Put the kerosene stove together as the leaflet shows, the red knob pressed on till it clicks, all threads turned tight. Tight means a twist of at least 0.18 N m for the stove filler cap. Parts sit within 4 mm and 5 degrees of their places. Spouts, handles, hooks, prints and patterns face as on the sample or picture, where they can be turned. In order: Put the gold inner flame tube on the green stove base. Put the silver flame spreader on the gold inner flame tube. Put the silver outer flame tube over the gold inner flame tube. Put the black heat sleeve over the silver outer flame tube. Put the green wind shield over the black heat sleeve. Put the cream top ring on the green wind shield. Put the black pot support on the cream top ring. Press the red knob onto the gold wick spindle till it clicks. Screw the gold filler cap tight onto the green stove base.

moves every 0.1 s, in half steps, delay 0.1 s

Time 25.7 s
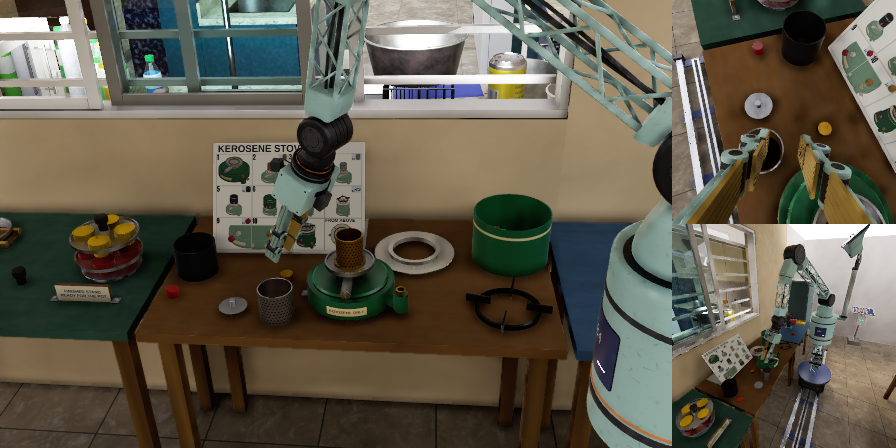C530 R451724602465591523554499584043e512535563

R415556489500492502500
R420552492500494502500
R436544496500494502500
R454536498
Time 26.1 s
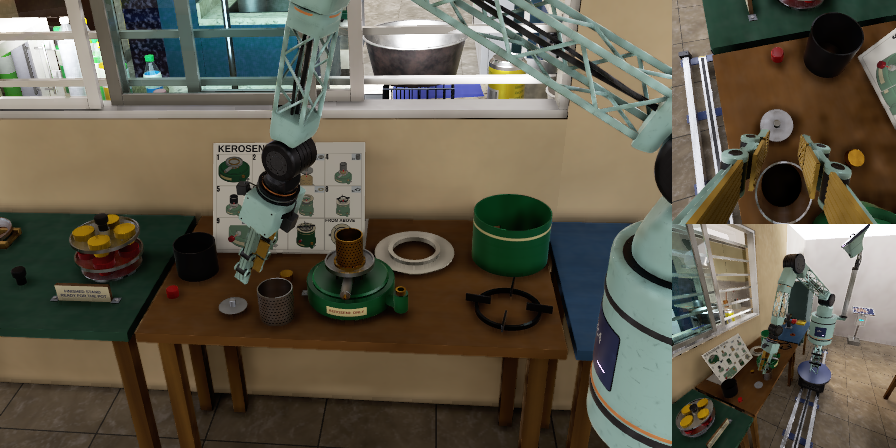C530 R434735600465591520550500587043e502548561

R476524501
R490514503
hold
hold
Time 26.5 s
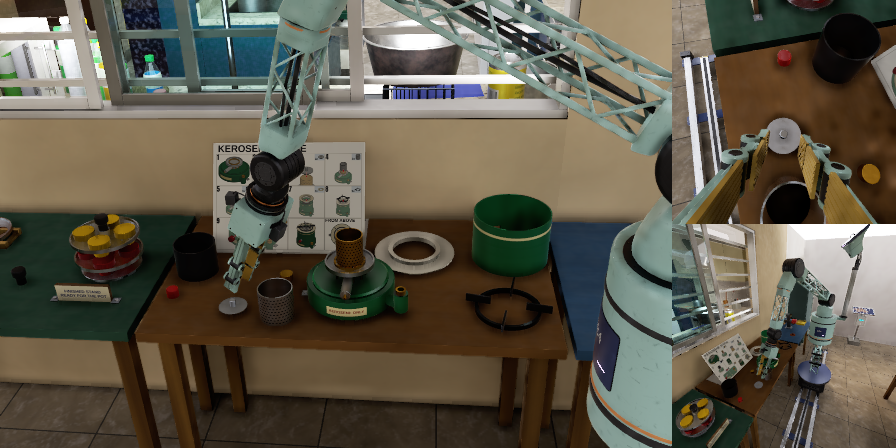C530 R430738600464591520549500587043e500552561

hold
R498506502
R494514503
R489528507
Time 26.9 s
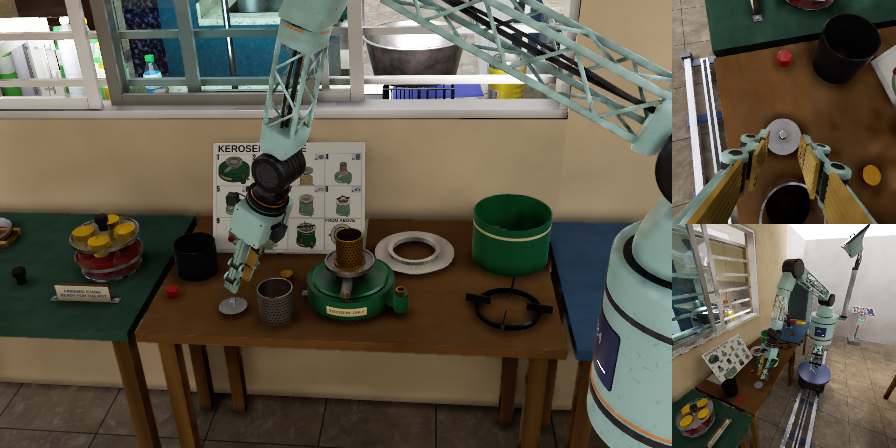C530 R430740600464591520549500587043e500554561

R483540510
R481550510
R478550511
R485542508
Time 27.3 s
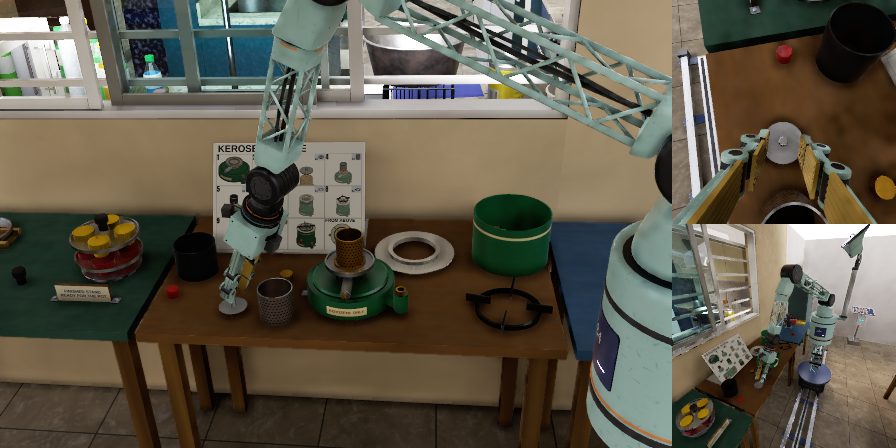C530 R426750603464591520549500587043e496564563

R489530507
R494516503
R496506501
R500502500
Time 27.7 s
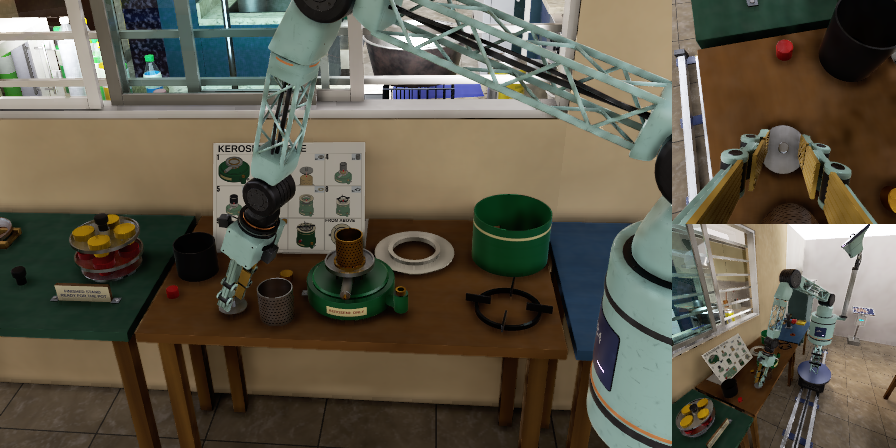C530 R424754604464591520549500587043e494568564

hold
hold
R500500500500498500467
hold
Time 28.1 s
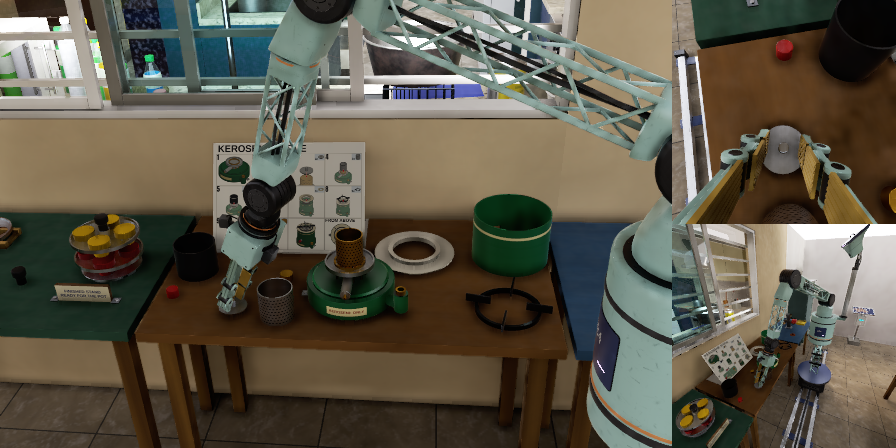C530 R424754604463591520549500587042e495568564

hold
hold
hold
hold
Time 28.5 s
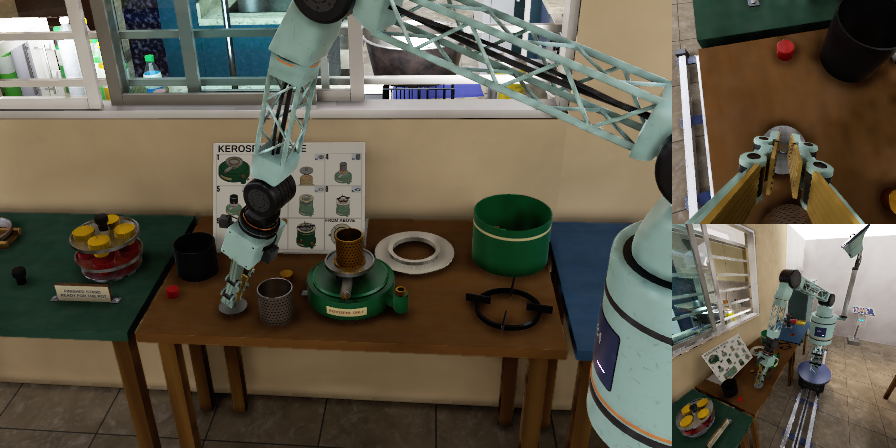C530 R424754604463591520548500588013e495568564

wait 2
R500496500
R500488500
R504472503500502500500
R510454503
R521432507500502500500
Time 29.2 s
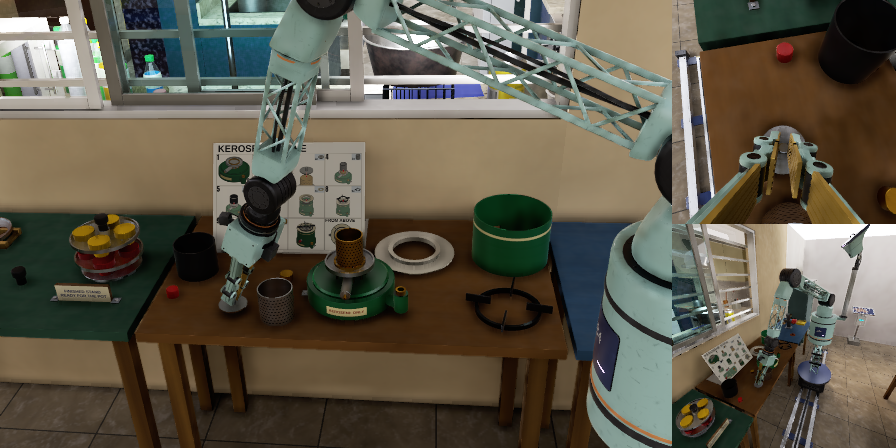C530 R425750604463591521549500587014e496563564

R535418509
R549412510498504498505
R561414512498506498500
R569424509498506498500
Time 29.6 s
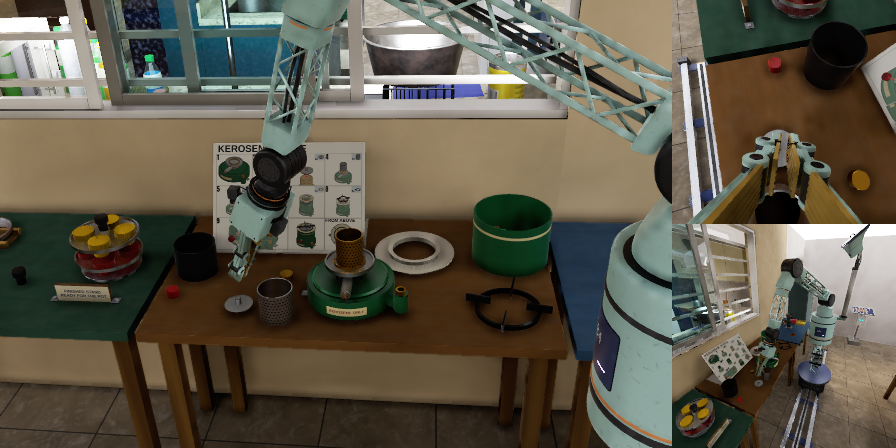C530 R433732606463590522551500586009e506545564

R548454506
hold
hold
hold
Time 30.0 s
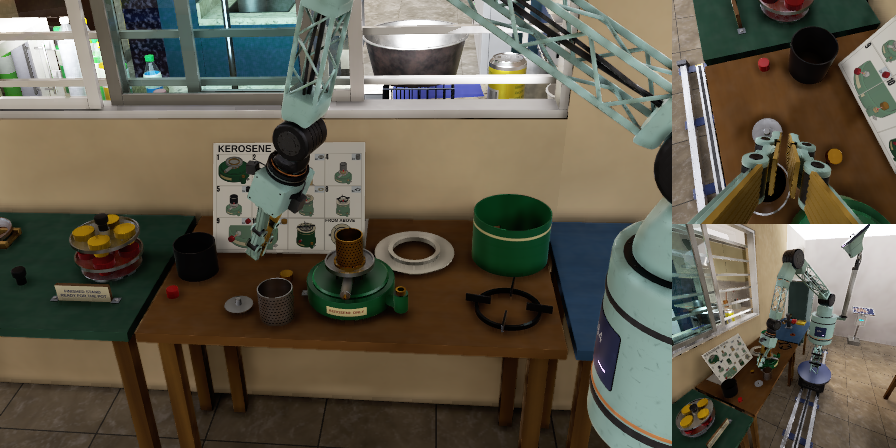C530 R441724607464591522553501585009e510539564

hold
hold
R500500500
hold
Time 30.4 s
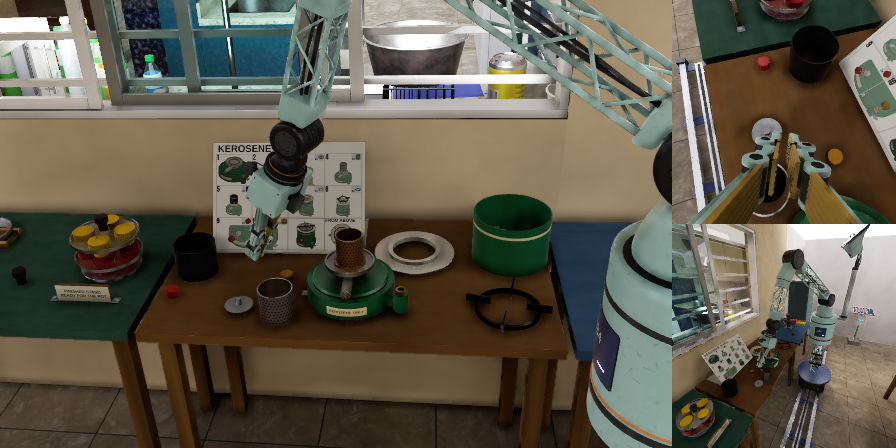C530 R441724607464591522553500585009e510539564

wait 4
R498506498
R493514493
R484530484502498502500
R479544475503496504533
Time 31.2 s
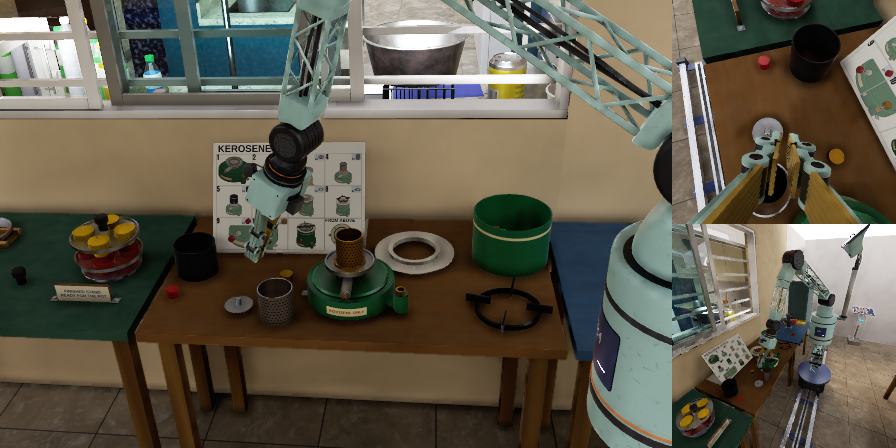C530 R440726606464591522553500585009e508541563

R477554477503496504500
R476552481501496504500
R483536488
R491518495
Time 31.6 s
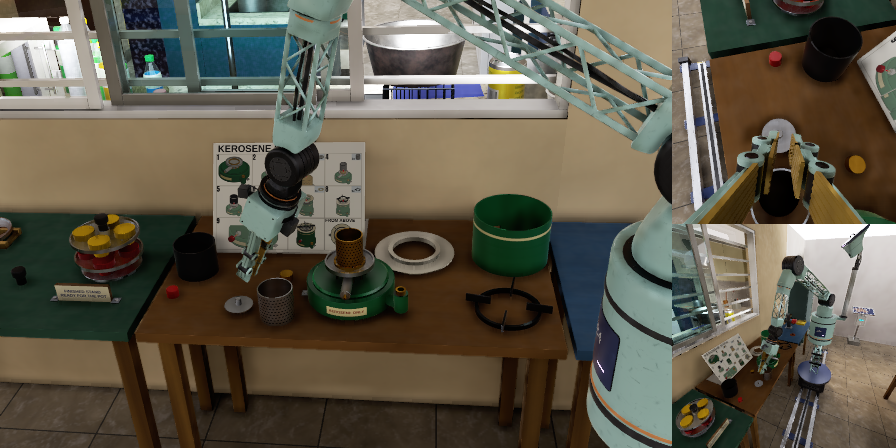C530 R435737601461590522550500587031e502551562

R498506500
hold
R500500500
hold
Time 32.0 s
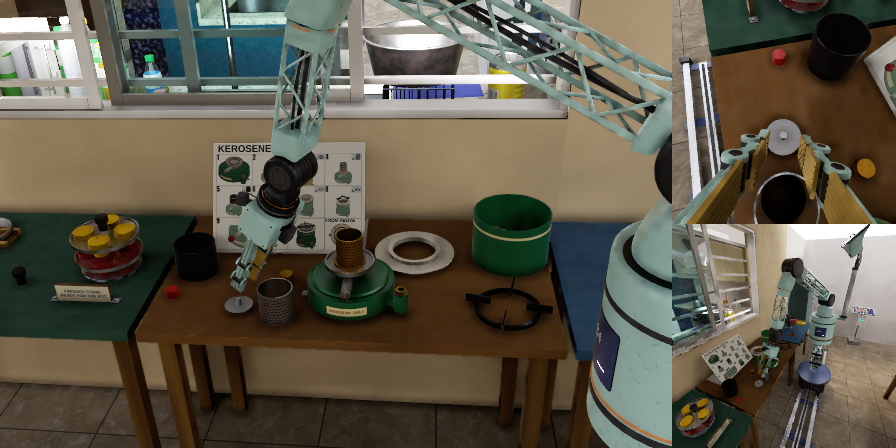C530 R434739601461589522550500587042e501552563

hold
R498506502
R496512503
R489528507
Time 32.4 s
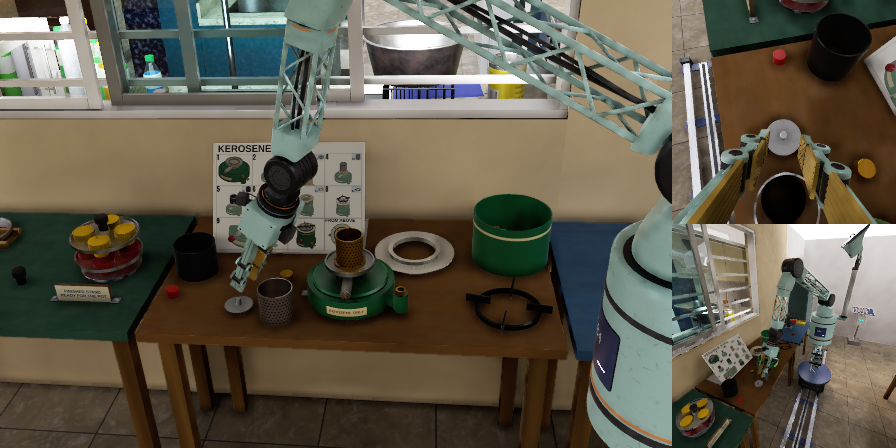C530 R434739601461589522550501587042e501553563

R483540510502498500500
R478550513
R478550513
R483540510
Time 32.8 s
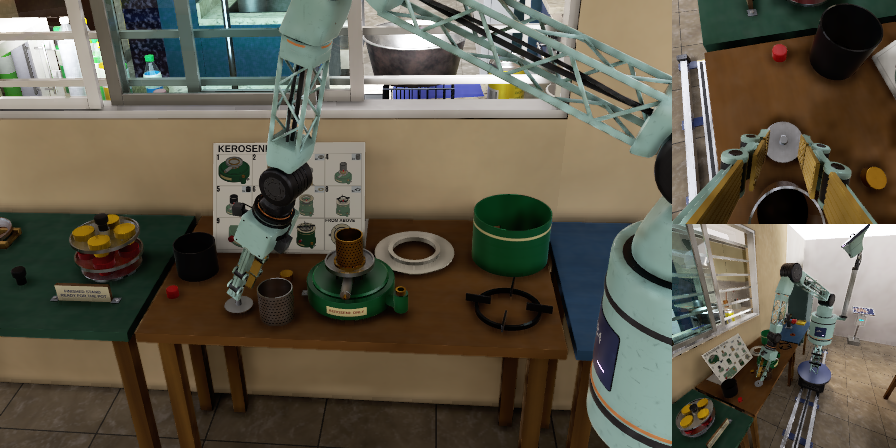C530 R430748603461589522549500587042e497563565

R487528506
R494516503
R498508502
hold
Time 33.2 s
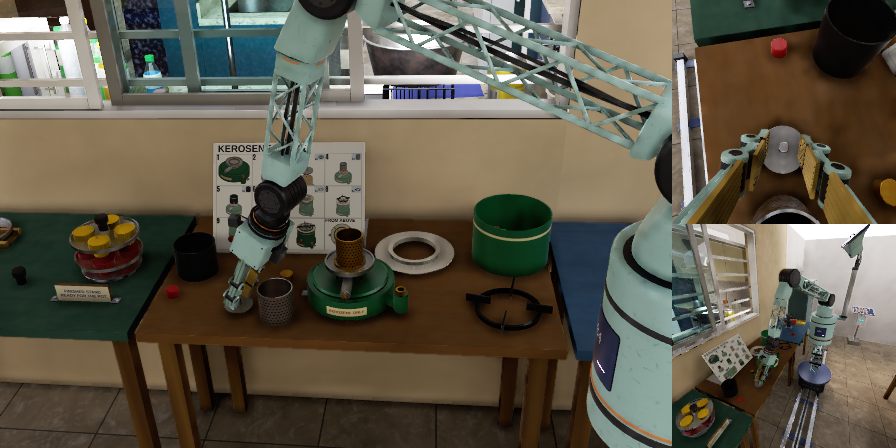C530 R428754605461589522549500587042e496568566

hold
hold
R500500500500500500467
hold
hold
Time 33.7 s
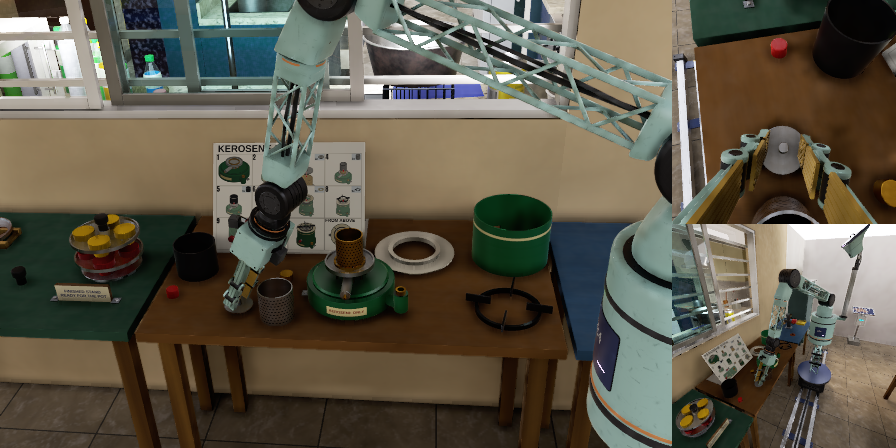C530 R428754605461589522549500587041e496568566

hold
hold
hold
hold
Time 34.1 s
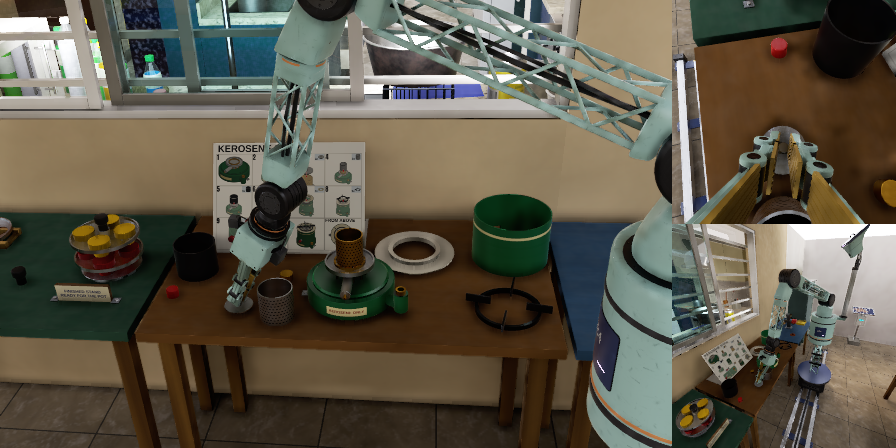C530 R428754605461589522549500587013e496568566

hold
R500496500
R500488500
R501472504
R505454507500502500500
R516434514498504500500
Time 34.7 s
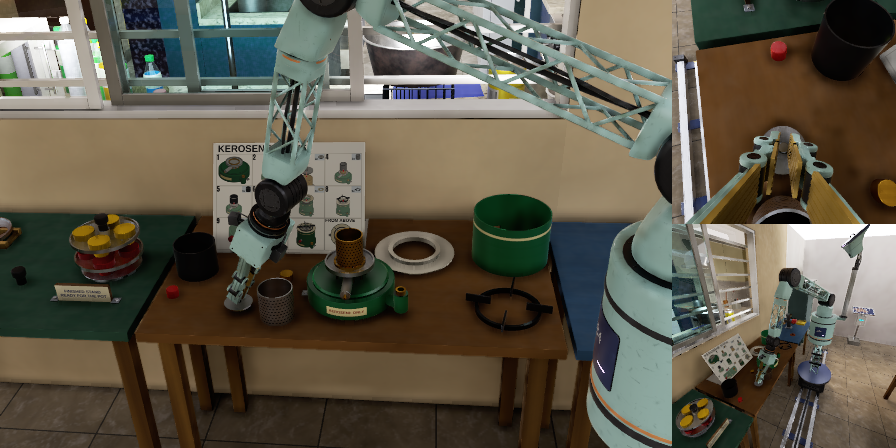C530 R428750605460589523549500587013e497563565

R528420520498504498500
R544414522498504498500
R554416519500506498500
R568422517500508498500
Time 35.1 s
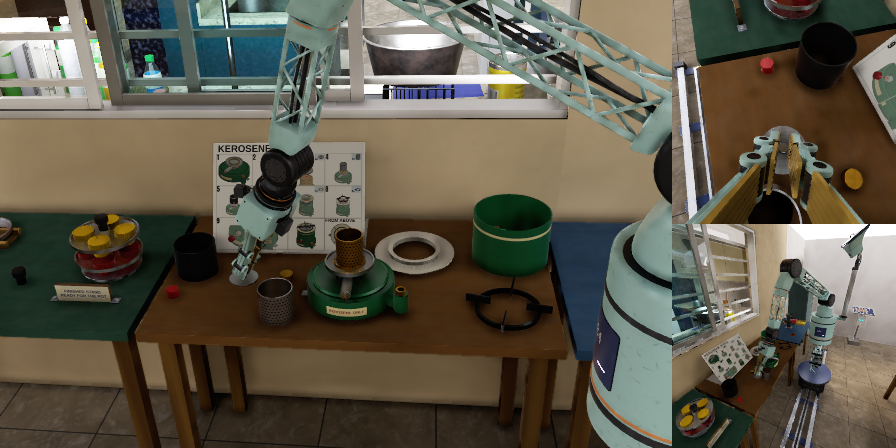C530 R435733609461589524552500585013e507546566

R577428512500508498500
R586436507500506498500
R590444504498506498500
R597452501498508498500
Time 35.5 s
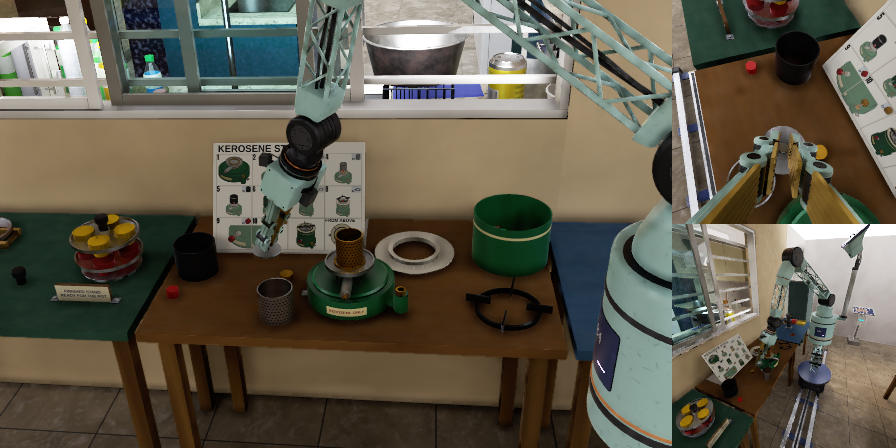C530 R452717611462589526556500583013e519529567

R599458501499510496500
R601464501501510496500
R603470501501510496500
R602476503498510498500
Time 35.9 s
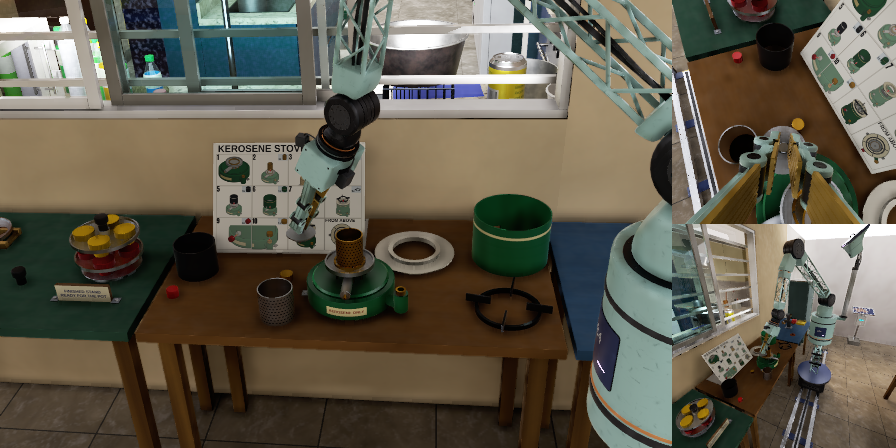C530 R474708611463589528562500579013e531518568

R596484504499510496500
R580496504499508496500
R558504504501508496500
R532508504
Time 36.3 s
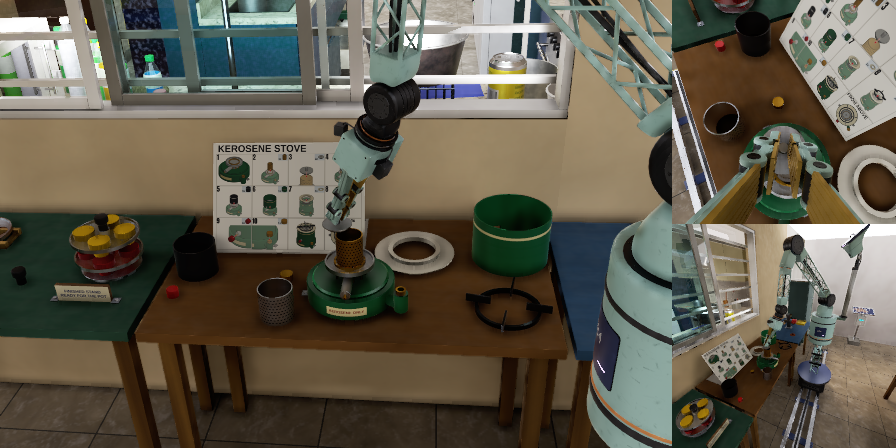C530 R492705612465589530566501575013e538514572

R514508502
hold
hold
hold
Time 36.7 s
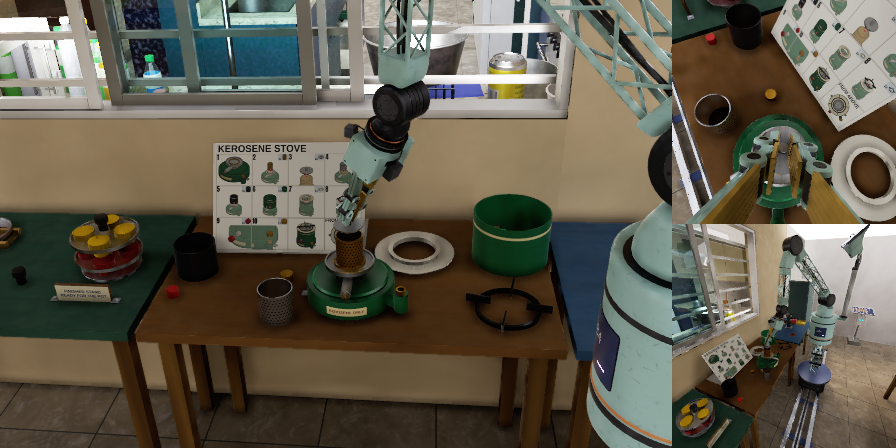C530 R495706612467589531567499574013e538515572

hold
R500502500
R500504500
R502510500
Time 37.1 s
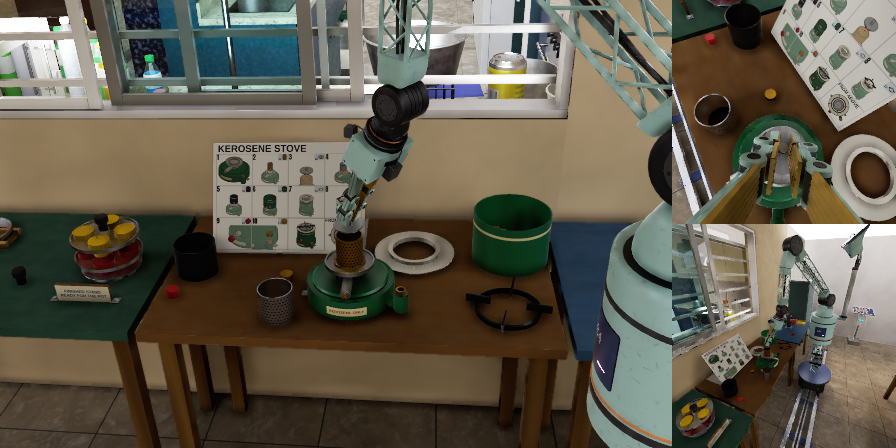C530 R495707612467589531568499574013e538515572

R502516500498500500500
R500520500
R500520500
R500516498
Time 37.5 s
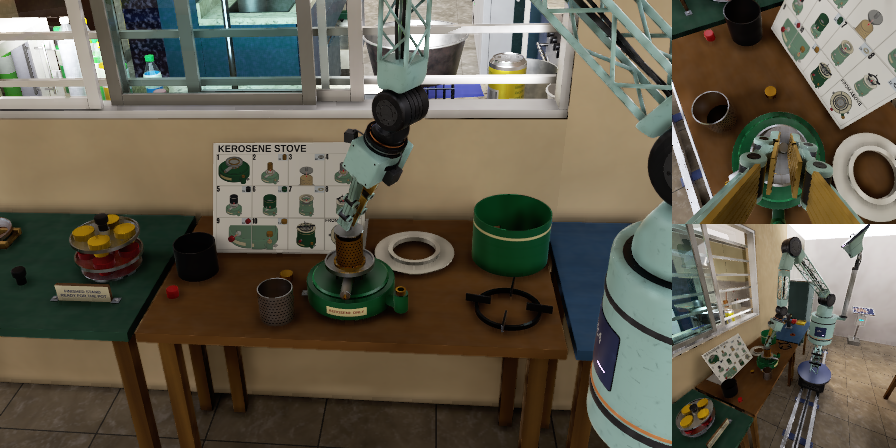C530 R496711612467590530568500574013e536518575

R500514500
R500510500
hold
hold
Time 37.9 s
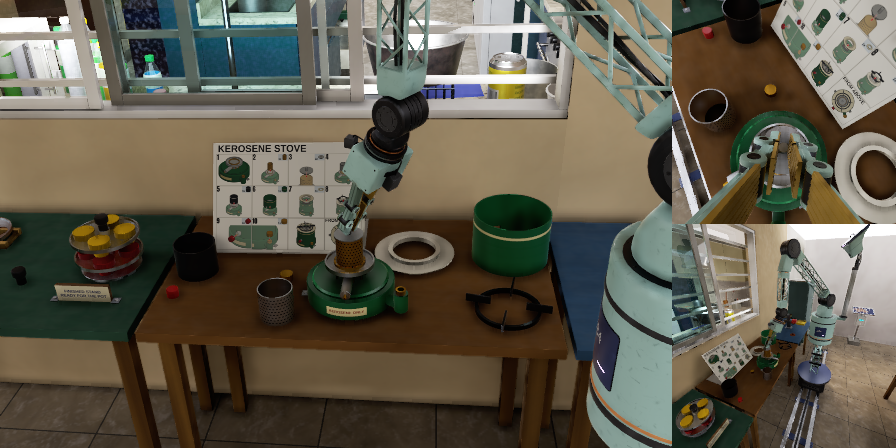C530 R496713612467590530567500574013e535520576

R500502500
hold
hold
R500502500500500500519
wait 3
